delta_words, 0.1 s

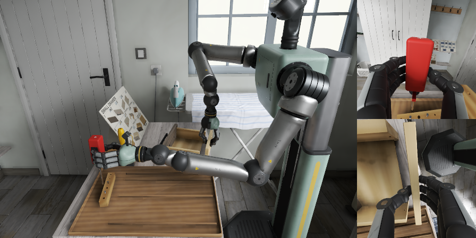R 151 645 1101, 0 100 0, 97 0 -23, 8, tips 0 -15 145, 23 11 146, 0 11 146, -23 11 146. L -309 495 774, -100 0 9, 9 -1 100, 35, tips 0 27 144, 23 -25 146, 0 -26 146, -23 -26 147. Base. Camera 725, -1 42 91, 100 2 0

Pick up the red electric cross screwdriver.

R up 1 close 8t500530484i500482491m500478489r500481490 L right 1 down 8 near 2 tipaway 0 close 15t500466485i500521492m500522492r500522493
